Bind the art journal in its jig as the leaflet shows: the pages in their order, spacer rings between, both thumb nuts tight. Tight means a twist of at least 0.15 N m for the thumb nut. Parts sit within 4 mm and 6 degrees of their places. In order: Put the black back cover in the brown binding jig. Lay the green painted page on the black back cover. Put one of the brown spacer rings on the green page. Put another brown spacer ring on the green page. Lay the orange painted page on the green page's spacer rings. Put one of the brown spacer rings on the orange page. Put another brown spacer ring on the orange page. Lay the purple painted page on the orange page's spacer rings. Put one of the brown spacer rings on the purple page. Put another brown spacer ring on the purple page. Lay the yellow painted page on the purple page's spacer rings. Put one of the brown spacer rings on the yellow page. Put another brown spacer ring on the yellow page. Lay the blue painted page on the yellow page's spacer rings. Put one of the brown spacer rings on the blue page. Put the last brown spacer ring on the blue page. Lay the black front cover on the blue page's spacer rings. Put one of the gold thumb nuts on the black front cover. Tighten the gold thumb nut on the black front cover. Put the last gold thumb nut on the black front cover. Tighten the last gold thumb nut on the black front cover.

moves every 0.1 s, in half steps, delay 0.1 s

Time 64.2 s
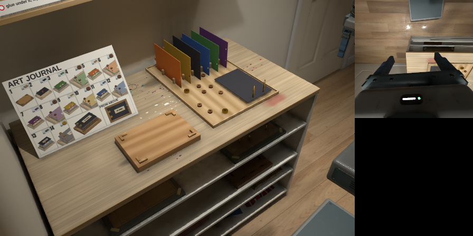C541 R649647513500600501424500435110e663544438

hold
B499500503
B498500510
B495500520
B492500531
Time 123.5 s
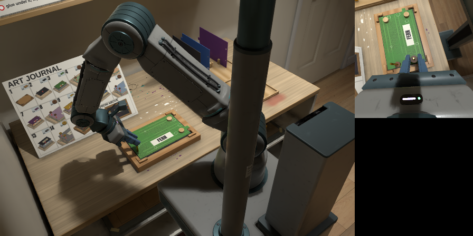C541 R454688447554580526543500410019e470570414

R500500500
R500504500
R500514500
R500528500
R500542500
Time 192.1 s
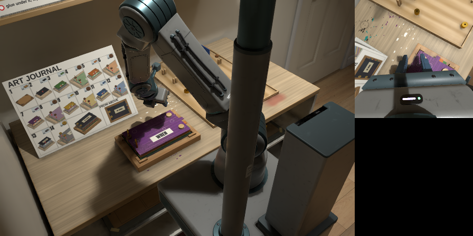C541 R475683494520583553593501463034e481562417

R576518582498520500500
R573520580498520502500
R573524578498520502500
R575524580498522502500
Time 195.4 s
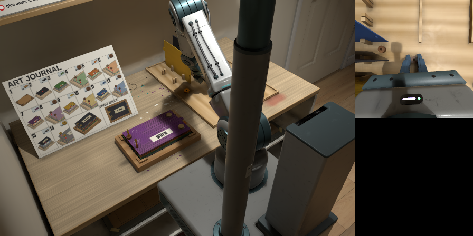C541 R528705550538587532564500424018e503587476

R500496498
R496490493
R487480480
R476472464500498500500
R461468445e462462451
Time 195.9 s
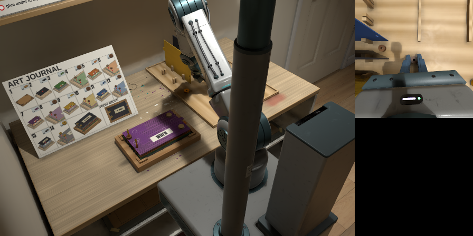C541 R527703548538587532565500424018e502584474

R451468427502496500500e453460437
R440468417502494498500e453458428
R440468413500494498500e458460423
R440470413500492498500e462460422
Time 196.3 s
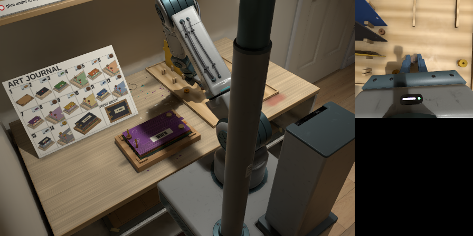C541 R516697534537586534567500426018e494576461

R440472413502492498500
R440470413502490500500
R440470413502490500500
R440470413502490498500
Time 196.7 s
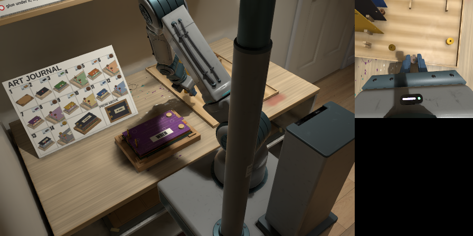C541 R505691518536585537571501430018e487568444

R440472413502488498500
R438476413502486498500
R439482411502488498500
R437488412502488498500
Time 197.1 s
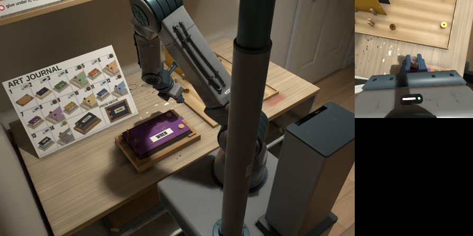C541 R490684497533584542578501437018e485561426

R435492412502486498500
R437494410502484498500
R437494410502484500500
R437494410504484499500e499498441
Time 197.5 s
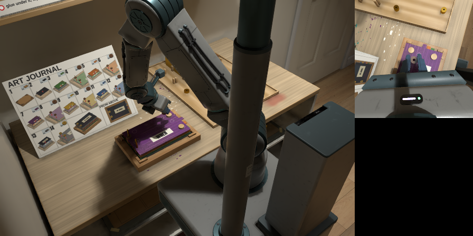C541 R476682477530583547584501446018e485558413

R435494412503484497500e498500443
R435496412502482498500
R438498413502482498500
R444498424502484498500
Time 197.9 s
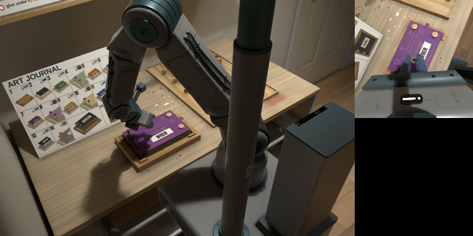C541 R464681461526582552589501455018e485558402

R453500437502488498500
R468502458502492500500
R484502475
R494502491500498500500
